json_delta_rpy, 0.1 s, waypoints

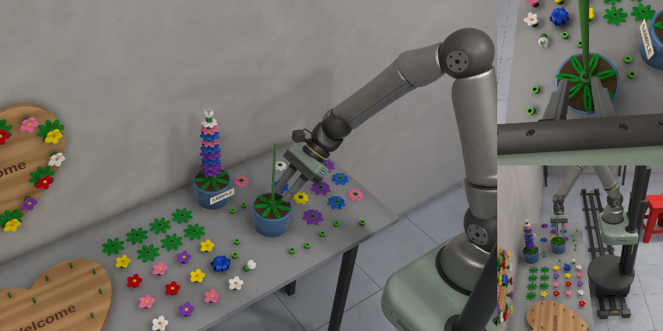R 436 272 113, 0 71 -71, 100 0 0, 28. Camera -311 879 1050, 62 -42 -66, -55 -83 1

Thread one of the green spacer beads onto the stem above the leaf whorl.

{"arm": {"position": {"x": -33.6, "y": -16.6, "z": 8.0}, "rotation": {"roll": 0.0, "pitch": 0.0, "yaw": 4.0}}}
